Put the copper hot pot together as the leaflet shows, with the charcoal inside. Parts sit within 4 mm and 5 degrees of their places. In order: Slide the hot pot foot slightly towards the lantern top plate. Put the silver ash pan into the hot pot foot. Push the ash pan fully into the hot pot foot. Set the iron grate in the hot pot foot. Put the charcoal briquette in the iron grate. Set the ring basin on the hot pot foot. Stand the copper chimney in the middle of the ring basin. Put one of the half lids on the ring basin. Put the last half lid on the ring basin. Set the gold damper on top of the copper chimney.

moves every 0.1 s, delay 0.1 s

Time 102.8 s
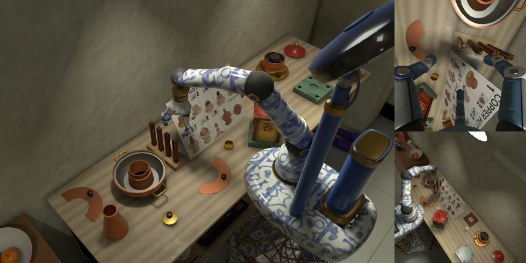C546 R478768518496600504451495587100t500442646i550529647m450529647e545678472

hold
hold
hold
hold
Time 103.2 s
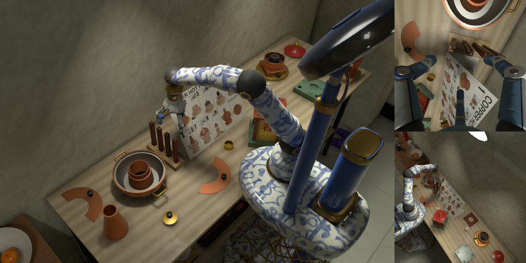C546 R475768519496600504451495587100t500442646i550529647m450529647e541678474

hold
hold
R492500493500499500500
R482501485500498499500
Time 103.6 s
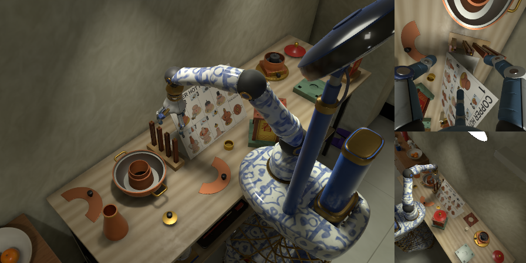C546 R474768519496600504451495587100t500442646i550529647m450529647e541678474

R470501474500496499500
R461502466499494499500
R455507460499494499500
R453514459499494499500
